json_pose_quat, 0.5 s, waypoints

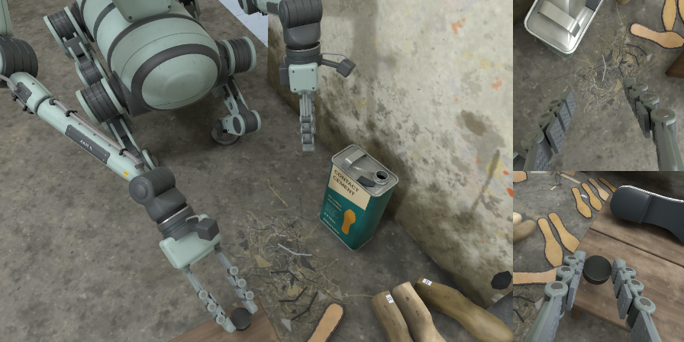R 786 -132 284, 81 15 -56, 19 -98 0, 34. L 554 166 336, 31 -3 -95, 75 -60 27, 62. Camera 992 -207 915, -55 31 -78, 50 87 -1
{"right": {"position": [0.786, -0.132, 0.284], "rotation": [0.044, -0.879, -0.083, -0.467], "gripper": 0.034}, "left": {"position": [0.554, 0.166, 0.336], "rotation": [0.084, 0.885, 0.438, 0.136], "gripper": 0.062}}

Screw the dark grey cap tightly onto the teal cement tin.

{"right": {"position": [0.687, 0.008, 0.288], "rotation": [0.085, -0.868, -0.160, -0.463], "gripper": 0.000}, "left": {"position": [0.634, 0.143, 0.358], "rotation": [0.054, 0.729, 0.681, 0.048]}}
